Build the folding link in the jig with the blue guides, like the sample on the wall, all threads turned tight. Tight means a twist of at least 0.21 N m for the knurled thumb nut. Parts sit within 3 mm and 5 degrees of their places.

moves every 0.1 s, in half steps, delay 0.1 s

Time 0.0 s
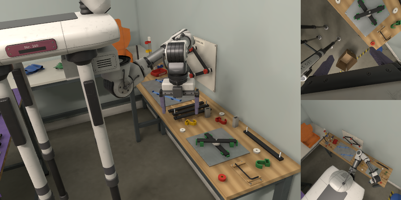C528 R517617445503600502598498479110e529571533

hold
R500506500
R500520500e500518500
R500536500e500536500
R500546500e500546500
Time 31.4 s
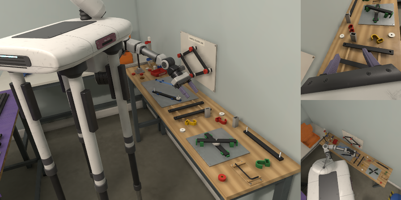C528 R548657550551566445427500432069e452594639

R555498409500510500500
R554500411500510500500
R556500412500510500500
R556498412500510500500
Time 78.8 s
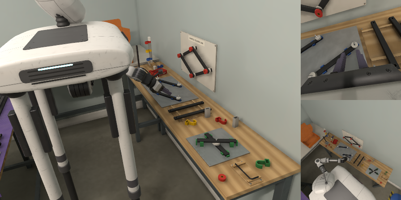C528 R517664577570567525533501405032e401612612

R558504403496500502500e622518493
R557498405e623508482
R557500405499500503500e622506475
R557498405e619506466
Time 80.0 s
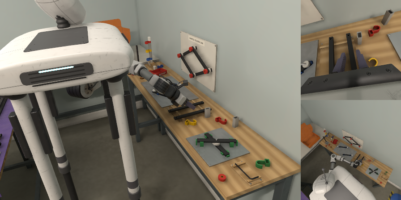C528 R542664535568569523532500405032e452616597

R506514504
R511528503
R512538505
R509540504
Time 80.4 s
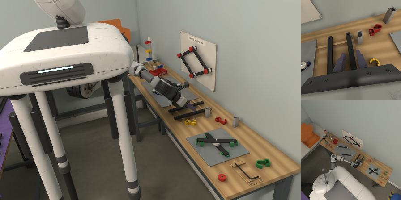C528 R544669536568569523532500405032e452619597

R505536502
R503526501
hold
hold
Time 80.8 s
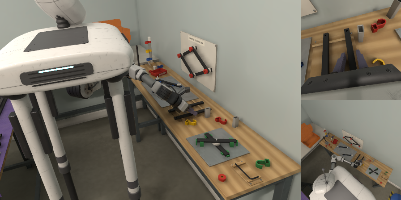C528 R544675536568569523532500405032e452623596

R500500500
hold
R500500500500500500468
hold
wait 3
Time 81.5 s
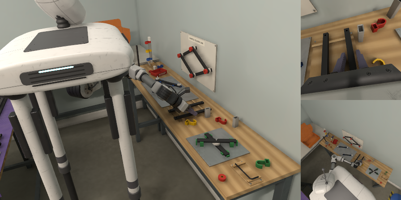C528 R544675536568569523532500405022e452623596

hold
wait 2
R499498503
R498480505500498500500e497482504
R497460513500494500500
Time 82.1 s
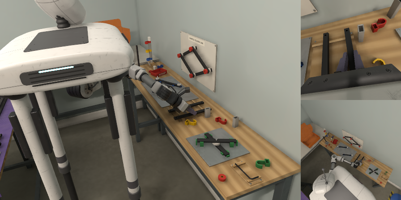C528 R544673537568569524533500405019e452621597

R499454537500484500500
R496462563500472500500
R494478580500466500500
R493492582500464500500
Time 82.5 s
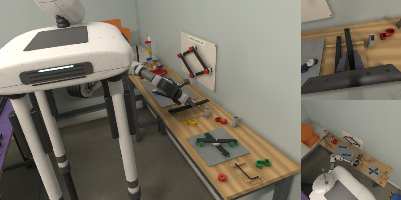C528 R543665548563569535549500413019e449618598

R491498583500464500500e488496506
R491500583500462500500e491498505
R491502583500462500500e493502504
R491502583500464500500e493502504
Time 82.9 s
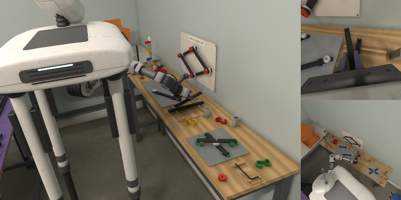C528 R542666566551569551571500429019e447618600

R491498583500464500500
R491498583500464500500
R492500581500464500500
R492500581500462500500
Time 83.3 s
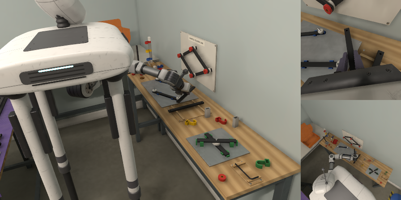C528 R540665584536569562587500450019e445618601

R489500580500462500500e505492497
R490500577500464500500e508470498
R491498570500468500500e508470498
R493498560500472500500e507488496
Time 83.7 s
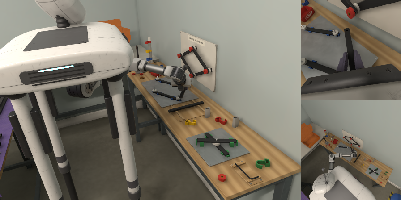C528 R538665601518569570597500475019e446614600

R494500546500480500500e505498497
R496502531501486502500e504502498
R497500515e502502499
hold
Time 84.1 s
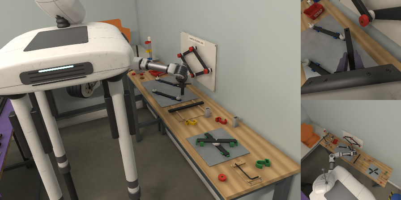C528 R537665608510569571599500486019e447614600

R500498500
hold
R498500501
R486500503
R474498507
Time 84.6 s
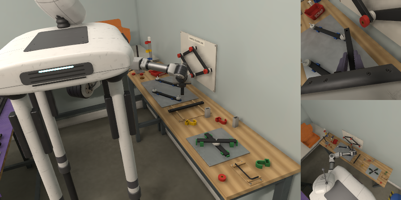C528 R536665608510569571599500486019e446614600

R472500507501500502500
R476502506
R486506503503500501500
R494508501
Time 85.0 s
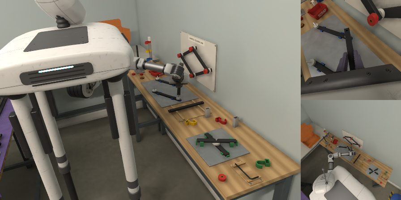C528 R531666609509569572599501486019e442614603

R500508500
R500506500
R500504500
hold
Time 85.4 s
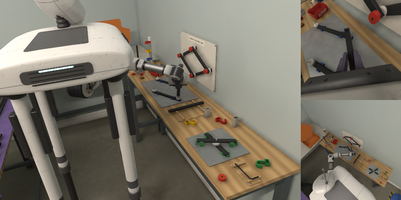C528 R531667609509568572599501486019e442615603

hold
hold
R500508500
R500514500
R500518500
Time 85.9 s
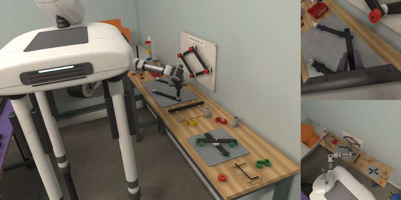C528 R531669609509568572599501486019e442616602

R500516500
R500510500
hold
R500500500
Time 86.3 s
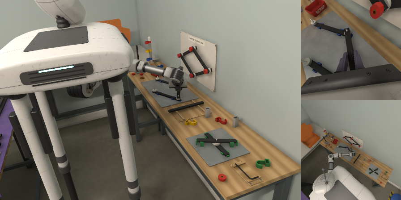C528 R531671609509568572599501486019e442617602

hold
R500500500500500500513
hold
hold
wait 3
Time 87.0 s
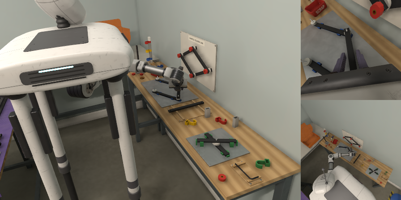C528 R531671609509568572599501486032e442617602

R500496500
R500480496500504500500
R501462484500510500500
R504464455500526500500
R507476427500544500500
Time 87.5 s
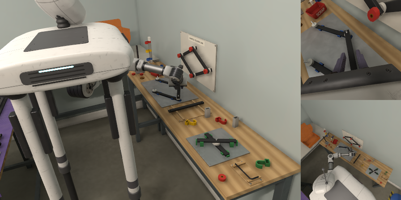C528 R531666607513568572598501481032e441614603

R509488412500554500500
R508496406499558498500
R509500403499558498500
R509502403498558501500
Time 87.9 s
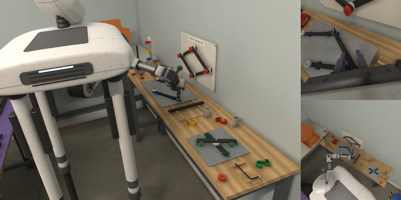C528 R533664588541569560583501444032e435612606

R509500403498558501500
R505500405499556498500e483490506
R503500411499550498500e490492503
R503500422498544501500
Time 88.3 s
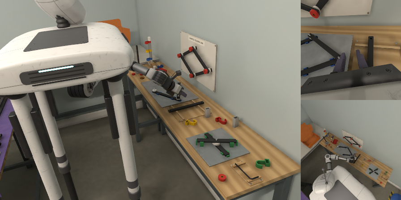C528 R534664567561569538553500415032e432610607

R502502443498534501500
R501498463500522500500
R502500481500510500500
R501500493
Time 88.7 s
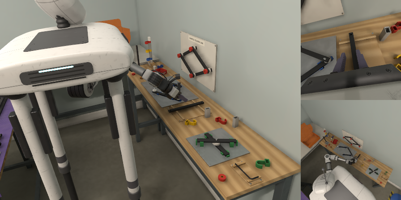C528 R534664556568569524533500406032e432610607

hold
hold
R506514504
R513530504
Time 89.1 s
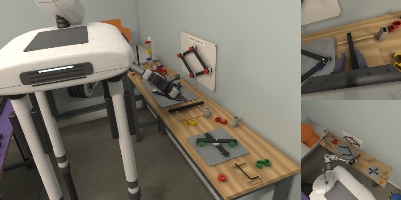C528 R535665556568570524533500406032e432611607

R515540503
R515542503
R510534502e504516500
R503526501e504510498
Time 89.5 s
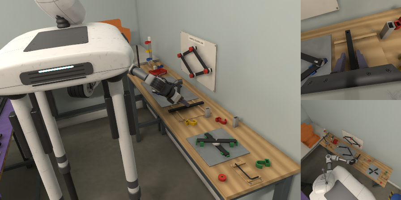C528 R538673557568570524533500406032e434616606

Re502506499
R500506500
R500500500
hold
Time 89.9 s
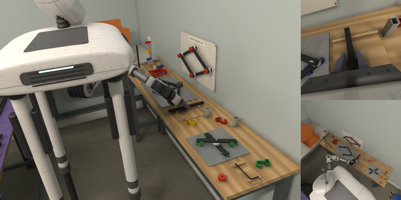C528 R538675557568569524533500406032e434617606

hold
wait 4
R500502500500500500468
hold
R500500500
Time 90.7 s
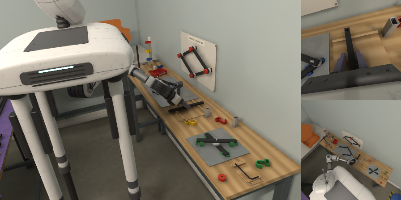C528 R538675556568570524533500406032e434617606

hold
hold
hold
R497490504
